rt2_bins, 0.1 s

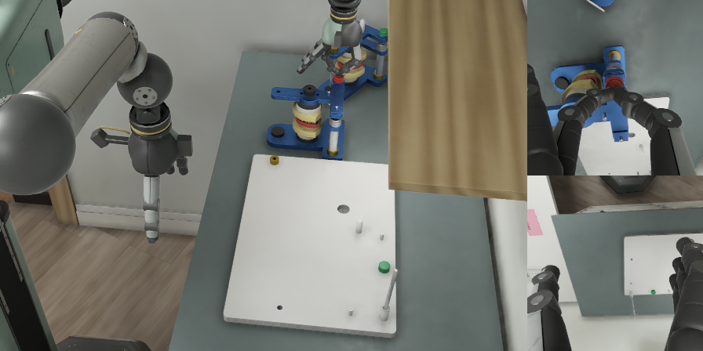R 348 -136 379, 0 0 -100, 0 100 0, 126, tips 0 -75 145, 23 74 147, 0 74 147, -23 74 147. L 638 504 183, 1 0 -100, 98 -20 1, 0, tips 0 6 143, 23 -90 139, 0 -4 145, -23 -90 139. Base. Camera 585 -939 1223, -6 72 -70, 100 9 0

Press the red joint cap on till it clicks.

0 128 128 128 128 128 128 0 128 128 128 128 128 128 128 128 128 128 128 128 128 128 128 128 128 128 255 128 128 128 128 128 128 128 128 128 128 129 128 128 128 128
